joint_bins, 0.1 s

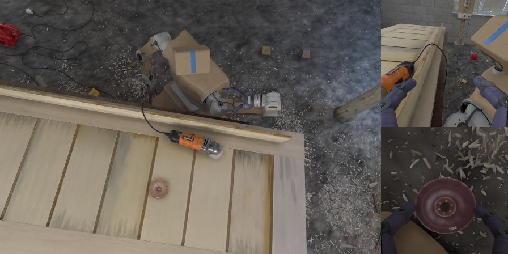R joints 33 34 -100 61 -9 -27 -126, 167 -330 61, 2 -2 -100, -67 -74 0, 93, tips 0 -54 146, 0 56 147. L joints 109 142 -17 114 2 85 -99, 131 317 999, 69 -66 -30, -66 -74 11, 92, tips 0 55 146, 0 -54 147. Torso joints 92. Camera 747 646 2216, -30 -24 -93, -79 60 10

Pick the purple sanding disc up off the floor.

128 129 128 129 128 128 128 158 128 128 128 128 128 128 128 128 128 128 128 128 128 186 128 128 128 128 128 128 128
